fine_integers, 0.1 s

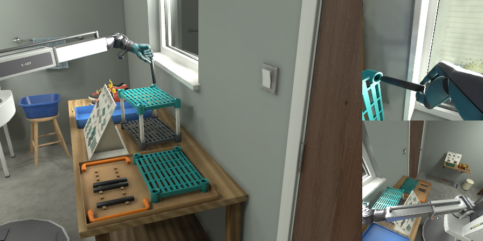R 837 395 380, 46 -69 -56, 86 51 8, 0, tips 14 34 122, 15 65 122, 7 34 78, -8 29 70, -17 31 63. Base. Camera 618 -1507 738, 19 91 -36, 98 -21 -2
83658,39495,37977,11350,18984,-5016,46,1422,3391,12197,1533,6511,12240,715,3362,7810,-811,2907,7030,-1723,3074,6257,0,0,0

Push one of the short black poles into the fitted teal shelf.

83217,39739,37444,11352,18984,-5027,0,1479,3825,12033,1572,6153,12143,713,3357,7815,-858,2944,6887,-1619,3104,6268,1,1,-1
